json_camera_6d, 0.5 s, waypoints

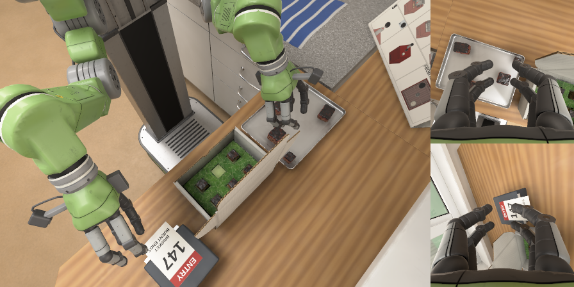R -150 176 437, 33 81 48, -35 -37 86, 32, tips 18 -24 146, 18 24 147, -18 24 147, -18 -24 147. L 186 -67 599, 45 59 67, -50 79 -36, 32, tips 18 24 147, 18 -24 147, -18 -24 147, -18 24 146. Base. Camera 652, -4 -42 -91
{"right": {"position": [-0.150, 0.176, 0.437], "rotation": [-0.876, 0.453, -0.167, -0.354, -0.368, 0.859], "gripper": 0.032, "thumb": [0.018, -0.024, 0.146], "index": [0.018, 0.024, 0.147], "middle": [-0.018, 0.024, 0.147], "ring": [-0.018, -0.024, 0.147]}, "left": {"position": [0.186, -0.067, 0.599], "rotation": [0.740, 0.174, -0.649, -0.499, 0.790, -0.357], "gripper": 0.032, "thumb": [0.018, 0.024, 0.147], "index": [0.018, -0.024, 0.147], "middle": [-0.018, -0.024, 0.147], "ring": [-0.018, 0.024, 0.146]}, "base": [0.000, 0.000, 0.000]}

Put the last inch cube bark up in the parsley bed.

{"right": {"position": [-0.150, 0.176, 0.437], "rotation": [-0.876, 0.453, -0.167, -0.354, -0.369, 0.859], "gripper": 0.032, "thumb": [0.018, -0.024, 0.147], "index": [0.018, 0.024, 0.147], "middle": [-0.018, 0.024, 0.147], "ring": [-0.018, -0.024, 0.147]}, "left": {"position": [0.251, -0.074, 0.614], "rotation": [0.863, 0.053, -0.503, -0.301, 0.853, -0.427], "gripper": 0.032, "thumb": [0.018, 0.024, 0.147], "index": [0.018, -0.024, 0.146], "middle": [-0.018, -0.023, 0.146], "ring": [-0.018, 0.023, 0.146]}, "base": [0.000, 0.000, 0.000]}
